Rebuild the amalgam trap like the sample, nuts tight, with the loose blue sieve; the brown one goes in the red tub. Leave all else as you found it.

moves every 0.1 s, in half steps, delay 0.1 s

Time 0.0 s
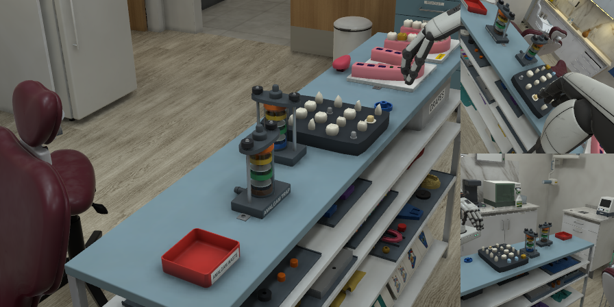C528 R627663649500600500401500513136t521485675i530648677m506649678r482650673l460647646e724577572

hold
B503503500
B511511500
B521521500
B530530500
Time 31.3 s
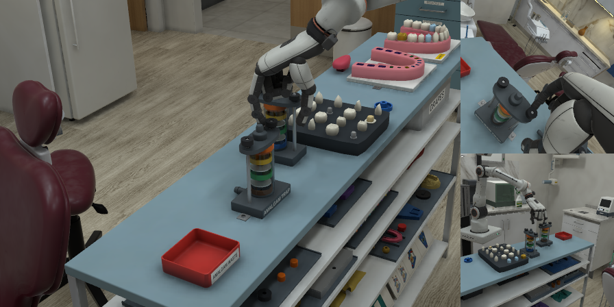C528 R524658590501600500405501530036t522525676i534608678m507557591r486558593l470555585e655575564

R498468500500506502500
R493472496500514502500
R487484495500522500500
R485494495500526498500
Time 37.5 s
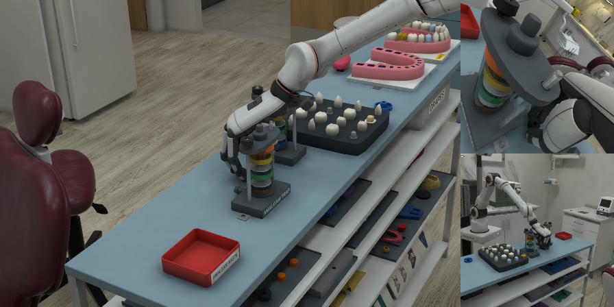C528 R507699604500600500400500496018t521546676i534584678m509586677r485560580l469560572e625587578

R502500500t500501500i500499500m500499500
Rt500499500i500501500m500501500
R504502499t500499500i500502500m500502500
R504502499t500498500i500503500m500503500
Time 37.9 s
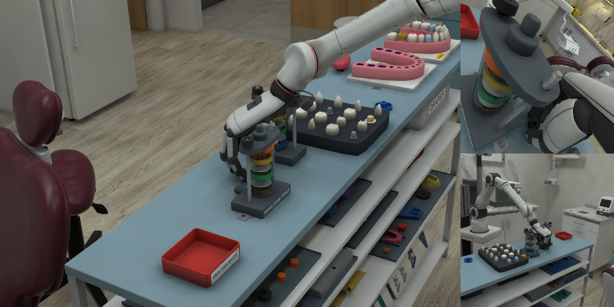C528 R507699604500600500400500496020t521545676i534585678m509588678r485560580l469560572e625587578

R504498499t500497500i500503500m500503500
R502480498t500492500i500509500m500506500r500498503l500499502
R502456500t500491500i499509500r500499505l501497507
R502428500t500496500i500505500m500503500r500499505l501498505
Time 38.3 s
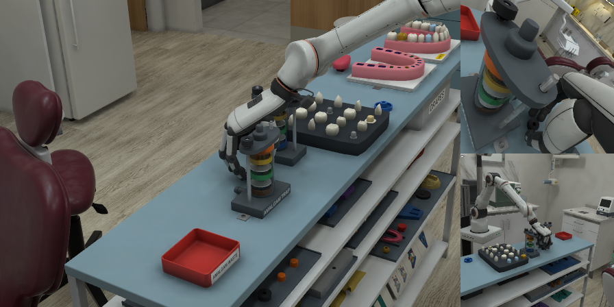C528 R507697604500600500400500496030t521540676i534591678m509592678r486559581l468559573e626587578

R502412498i500501500r500499509l501498507
R502402498t500502500l500500504
R502400498r500499507l500500502
R502400492500504500500r500500503l501500502
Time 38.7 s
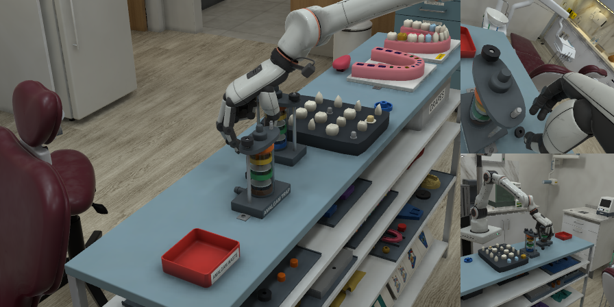C528 R507675604500600500400500496035t521538676i534594678m509594678r486557592l469557581e633583575

R500404482500508498500r500500502l501500502
R499412463500518498500
R499426445500526498500l500499502
R497442434500530500500
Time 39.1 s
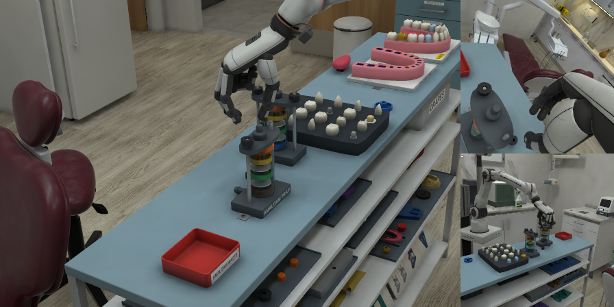C528 R507658598500600500400500506034t521539676i534594678m509594678r486557594l469557583e637580572

R498460430500532500500l501499501
R498472428500534500500
R498478428500532500500
R498484428500532500500
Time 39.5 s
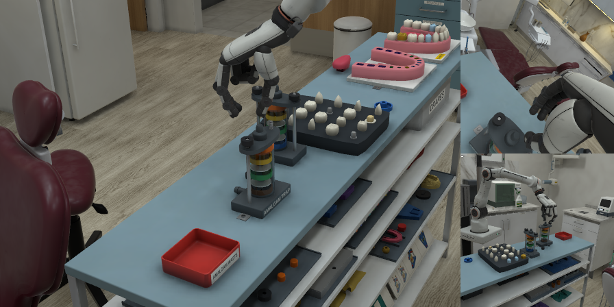C528 R506649581500600500406500534034t521539676i534594678m509594678r486557594l470556584e641578564

R497494432500532498500
R499518443500528498500
R498542457500520500500
R500550478500510500500
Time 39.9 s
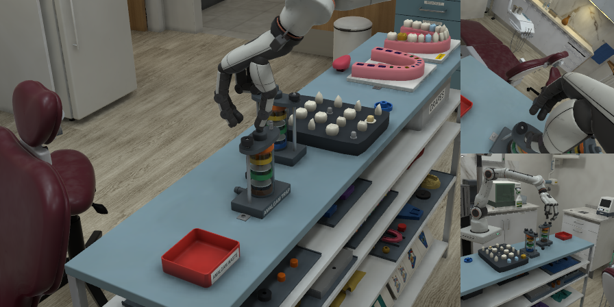C528 R505652569500600500415499553034t521539676i534594678m509594678r486557594l470556584e639579559

R501542494
R504522501
R504506501
hold
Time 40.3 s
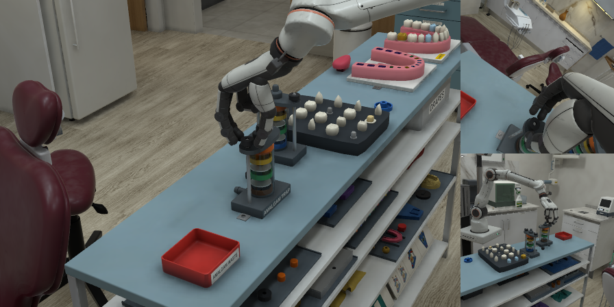C528 R505659568500600500415500553034t521539676i534594678m509594678r486557594l470556584e638579559

hold
Rt500501500i500498500m500497500
Rt500507500i500492500m500492500
Rt500511500i500489500m500488500
Rt500510500i500489500m500494500
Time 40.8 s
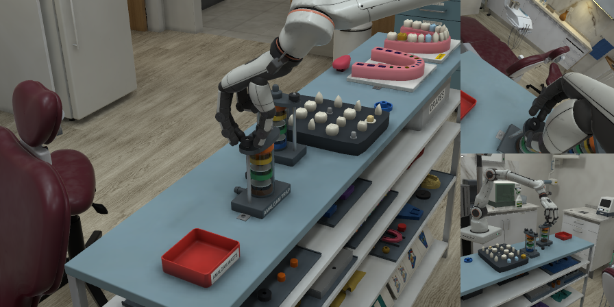C528 R505659568500600500415500553022t521544676i534587678m509587678r486557594l470556584e638579559

Rt500501500i500495500m500499500
Rt500501499i499500499m500498499
Rt501506498i499499499m500496498r500500497l500500498
Rr500500496l501500496
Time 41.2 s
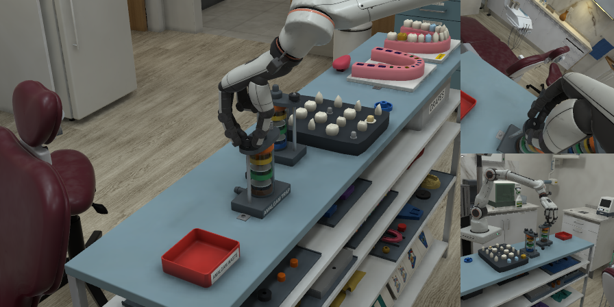C528 R505659568500600500415500553020t521545676i534586678m509585678r486557593l470556584e638579559

R504498501500496500500t501507498i499497499r500500496
R504498501500476500500i499496499m499496499r500500496l501501496
R504498503500456500500r500500496l501501496
R504498503498448500500t500507499r500501496
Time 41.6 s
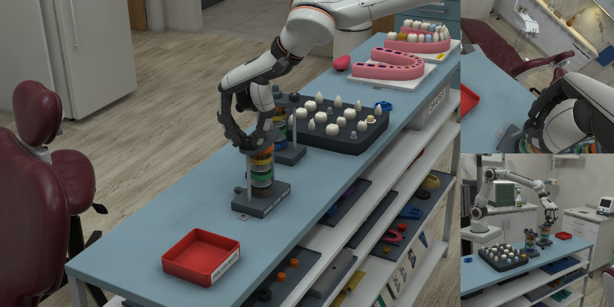C528 R505659568500600501409500542018t522546676i534586678m509585678r486557588l470556579e639579560

R502482502498462500500t500508498i499495498m500495498r500501496l500501497
R502458500498484502500t499509498r500501496l500501497
R486454497r500501496l500501497
R462466494500504502500r500501496l500501497
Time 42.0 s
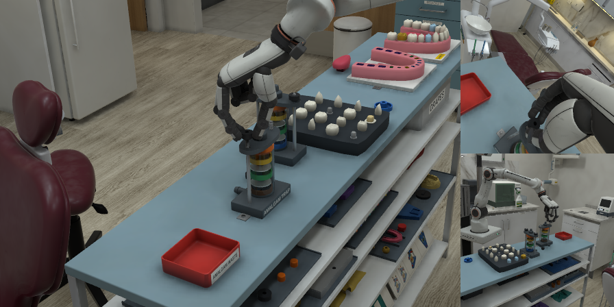C528 R505653568500600500402500521018t522546676i534585678m509584678r486558583l470558575e641578562

R441504490500506500500r499501497
R429540486500506500500
R425562487500506500500r499502499l500501499
R423566487500506502500
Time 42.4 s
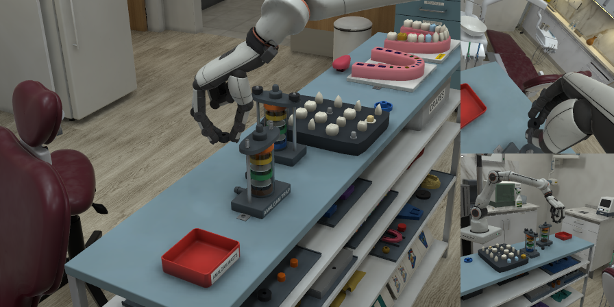C528 R491657565501600500403501525018t522546676i534585678m509584678r486559580l469559573e629583561

R427568487500506502500
R433572489499506504500
R451584492501504504500
R474592497
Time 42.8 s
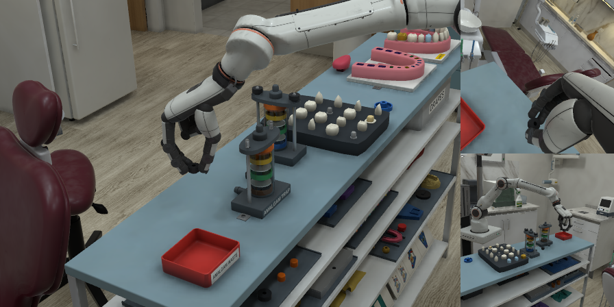C528 R474675562502600500404501529018t522546676i534585678m509585678r485560580l469560572e609597559

R490596498
R500596500
R502582500
R504558501
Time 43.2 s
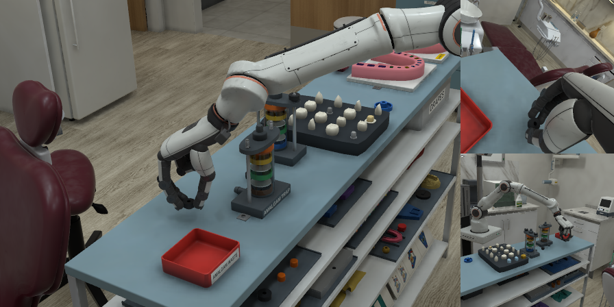C528 R473693562501600500404501529018t522546676i534585678m509584678r485560580l469560572e606601559

R504532501
hold
hold
Rt499506499i500497500m500497499
Rt500501500i500499500m500499500
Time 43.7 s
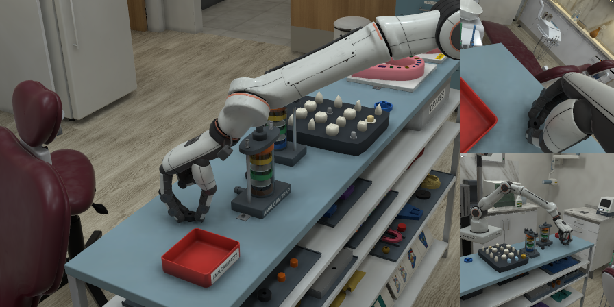C528 R473699561500600500404500529018t521546676i534585678m509585678r485560580l469560572e604602559

Rt500499500i500501500m500501500
Rt500498500m500501500
Rt500498500i500502500m500502500
R504498501t500497500i500503500m500502500
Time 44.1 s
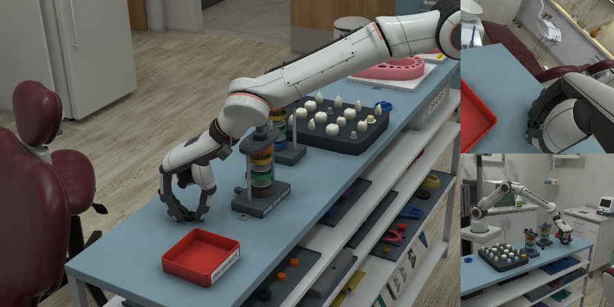C528 R473699562500600500404500529020t521545676i534587678m509586678r485560580l469560572e604602559

R504478501t500492500i500508500m500509500r500499502l500499502
R502452500t500485500i500513500m500515499r501496505l501496504
R502420502t500483500i500516500m500517500r500498508l500498506
R505406503t500483500i500517500m500517500r500499506l502497505
